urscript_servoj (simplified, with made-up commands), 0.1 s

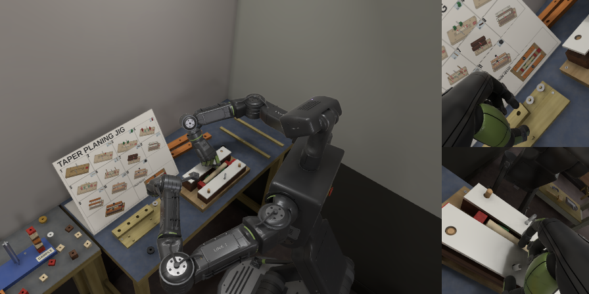R joints 87 20 -95 71 120 -103 -114, 443 -98 81, 1 -6 -100, -98 20 -2, 30, tips 17 16 108, 17 78 108, 6 45 63, -10 42 56, -22 41 51. L joints 86 63 -84 119 72 -60 30, 470 199 138, 0 0 -100, -87 50 -1, 17, tips 15 -25 124, 15 -68 125, 6 -44 75, -10 -40 66, -22 -39 60. Torso joints 430. Base. Camera -57 859 1204, 31 -66 -68, -87 -48 7
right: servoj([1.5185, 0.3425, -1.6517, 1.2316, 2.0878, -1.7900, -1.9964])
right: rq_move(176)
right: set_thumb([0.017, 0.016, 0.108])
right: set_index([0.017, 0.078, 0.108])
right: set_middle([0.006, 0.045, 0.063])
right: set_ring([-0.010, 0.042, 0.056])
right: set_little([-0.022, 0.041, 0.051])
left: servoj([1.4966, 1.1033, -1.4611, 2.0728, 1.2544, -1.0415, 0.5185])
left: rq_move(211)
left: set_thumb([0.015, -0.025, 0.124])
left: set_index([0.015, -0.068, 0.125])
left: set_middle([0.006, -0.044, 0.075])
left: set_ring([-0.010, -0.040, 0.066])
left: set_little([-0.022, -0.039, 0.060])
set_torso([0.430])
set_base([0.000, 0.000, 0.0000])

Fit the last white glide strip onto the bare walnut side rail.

right: servoj([1.5153, 0.3474, -1.6546, 1.2440, 2.0731, -1.7731, -1.9916])
right: rq_move(216)
right: set_thumb([0.017, 0.029, 0.105])
right: set_index([0.018, 0.066, 0.104])
right: set_little([-0.022, 0.041, 0.052])
left: servoj([1.4962, 1.1021, -1.4613, 2.0702, 1.2552, -1.0410, 0.5170])
left: set_thumb([0.015, -0.024, 0.124])
left: set_index([0.015, -0.069, 0.125])
left: set_ring([-0.010, -0.040, 0.065])
left: set_little([-0.021, -0.039, 0.060])
set_base([0.000, 0.000, -0.0001])
